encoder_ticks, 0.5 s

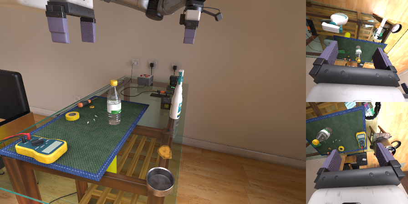R joints 41 49 -47 144 73 -115 79, 315 -213 402, 0 0 -100, 0 -100 0, 94. L joints 77 27 -76 85 77 -96 56, 588 129 415, 0 0 -100, 0 -100 0, 94. Torso joints 533. Base. Camera 605 -590 421, -18 90 -38, 97 23 8
2512,2602,1516,3684,2875,739,2948,94,2919,2358,1183,3015,2927,951,2680,94,533,0,0,2048

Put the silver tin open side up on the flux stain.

2512,2602,1516,3684,2876,739,2949,94,2918,2358,1183,3015,2928,950,2681,94,533,50,0,2048
